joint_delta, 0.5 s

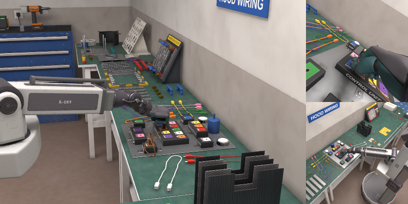R joints -28 78 23 -6 -26 21, 623 316 32, 19 23 -95, 94 23 25, 0, tips 36 65 102, 19 32 74, 5 29 74, -8 26 69, -19 29 64. Torso joints 593. Base. Camera 361 -1213 678, 14 94 -33, 99 -15 0

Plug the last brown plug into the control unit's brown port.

R503551492527449480500t499500500i501500499m500501503r499500502l501500500
